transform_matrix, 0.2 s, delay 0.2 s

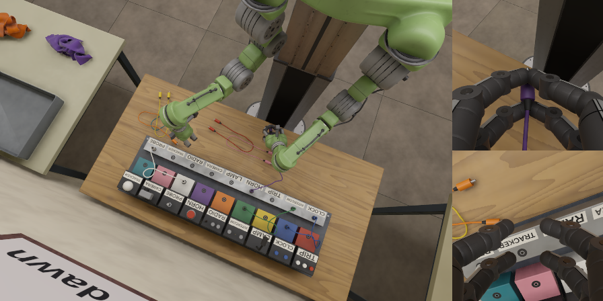R 419 -355 165, 0 0 -100, 34 94 0, 23, tips 18 -20 147, 18 20 147, -18 20 146, -18 -20 147. L 214 -24 85, -64 -33 -69, -46 89 0, 0, tips 18 5 146, 18 -6 146, -18 -3 145, -18 7 145. Base. Camera 654 -60 1237, -23 -10 -97, -40 92 0
right matrix: -0.940 0.340 0.001 0.419 0.340 0.940 0.004 -0.355 0.000 0.004 -1.000 0.165; gripper: 0.023; thumb: 0.018 -0.020 0.147; index: 0.018 0.020 0.147; middle: -0.018 0.020 0.146; ring: -0.018 -0.020 0.147
left matrix: -0.617 -0.459 -0.640 0.214 -0.316 0.888 -0.333 -0.024 0.721 -0.004 -0.693 0.085; gripper: 0.000; thumb: 0.018 0.005 0.146; index: 0.018 -0.006 0.146; middle: -0.018 -0.003 0.145; ring: -0.018 0.007 0.145
base: 0.000 0.000 0.000

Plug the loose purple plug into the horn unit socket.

right matrix: -0.940 0.340 0.000 0.419 0.340 0.940 0.004 -0.355 0.001 0.004 -1.000 0.165
left matrix: -0.426 -0.475 -0.770 0.211 -0.222 0.880 -0.420 -0.028 0.877 -0.008 -0.480 0.061; gripper: 0.026; thumb: 0.018 0.021 0.146; index: 0.018 -0.021 0.147; middle: -0.018 -0.022 0.146; ring: -0.018 0.021 0.146
